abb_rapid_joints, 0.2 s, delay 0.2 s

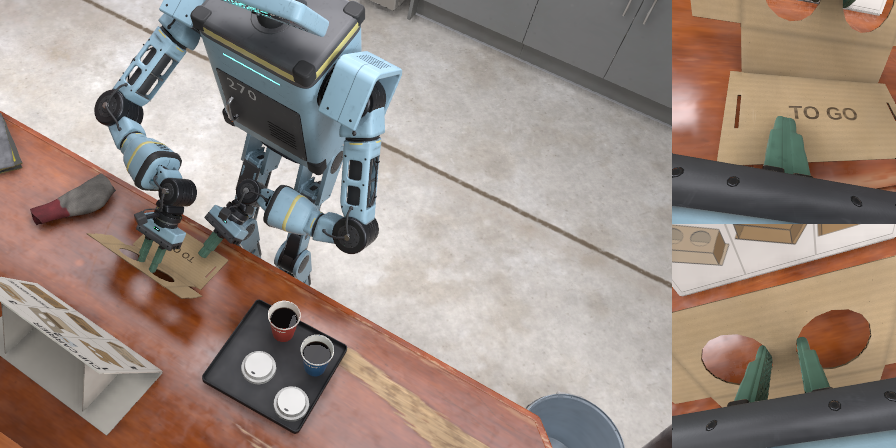R joints 65 16 -79 94 14 -81 -102, 525 -23 86, 65 0 -76, 0 -100 0, 28. L joints 43 27 -89 112 -24 -75 -96, 378 35 17, 80 -17 -58, -21 -98 0, 0. Torso joints 492. Base. Camera 1171 820 1676, -53 -27 -80, -56 83 9
T_ROB_R: MoveAbsJ [65.2,15.6,-79.5,94.4,13.8,-81.3,-102.3], vmax, fine, tool0;
T_ROB_R: g_MoveTo 28.2;
T_ROB_L: MoveAbsJ [43.4,26.6,-89.0,111.5,-24.0,-75.2,-95.5], vmax, fine, tool0;
T_ROB_L: g_MoveTo 0.0;
Set_torso [492.1];
Set_base [0.0,0.0,0.0];

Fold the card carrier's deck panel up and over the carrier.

T_ROB_R: MoveAbsJ [66.8,13.4,-77.2,87.3,22.5,-79.7,-107.6], vmax, fine, tool0;
T_ROB_R: g_MoveTo 22.2;
T_ROB_L: MoveAbsJ [43.3,26.6,-89.0,110.5,-22.8,-74.7,-95.6], vmax, fine, tool0;
